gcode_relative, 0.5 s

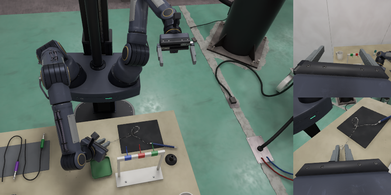R 460 51 37, -61 47 -64, 60 80 1, 15. L 328 333 412, 100 0 -9, 0 -100 -8, 110. Camera 954 116 1054, -58 11 -80, 8 99 8

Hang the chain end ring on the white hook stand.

T1 G91 G1 X-1.9 Y-0.1 Z-3.9 A-0.2 B-0.2 C0.7 S15.2
T2 G91 G1 X-0.1 Y0.0 Z0.0
